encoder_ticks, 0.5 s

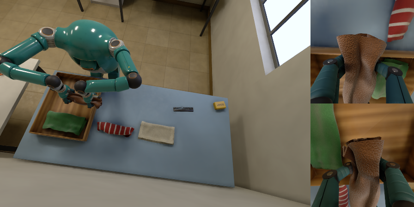R joints 116 50 -77 112 100 -87 -94, 421 -45 133, 0 0 -100, -100 -1 0, 13, tips 0 -16 143, 12 14 145, -12 14 145. L joints 118 62 -82 118 -78 83 80, 425 111 133, 0 0 -100, 100 0 0, 18, tips 0 17 143, 12 -17 146, -12 -18 145. Torso joints 412. Base. Camera 766 506 1117, -38 4 -92, -13 99 10
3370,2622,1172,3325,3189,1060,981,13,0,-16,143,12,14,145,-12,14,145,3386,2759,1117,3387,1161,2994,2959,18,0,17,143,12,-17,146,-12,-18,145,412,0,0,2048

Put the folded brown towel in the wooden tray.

3307,2796,1180,3414,3175,1069,887,0,0,-6,139,12,5,142,-12,7,143,3404,2577,1114,3286,1143,2988,3042,3,0,6,139,12,-8,142,-12,-8,142,411,0,0,2048
